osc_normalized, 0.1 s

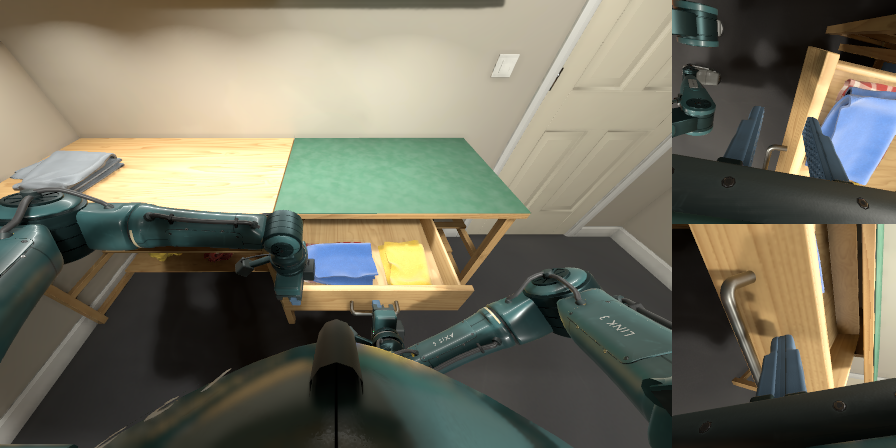R 389 -109 723, 87 -1 -49, 49 0 87, 0. L 374 90 831, 5 2 -100, 100 -1 5, 40. Base. Head 0 45. Camera 111 0 1314, 71 0 -71, 0 -100 0

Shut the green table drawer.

[0.019, 0.000, 0.000, 0.000, 0.000, 0.000, 1.00, 0.000, 0.000, 0.000, 0.000, 0.000, 0.000, 0.28, 0.000, 0.000, 0.000, 0.000, 0.000]
